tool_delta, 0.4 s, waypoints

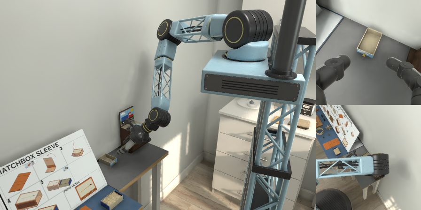R -172 748 1174, -67 71 20, 22 -6 97, 63, tips 0 -44 176, 30 125 157, 0 42 178, -30 122 159. Camera 1653, 0 40 92, 100 -1 0

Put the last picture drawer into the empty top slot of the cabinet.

R496491588467518527501t500500500m500499500r500503497
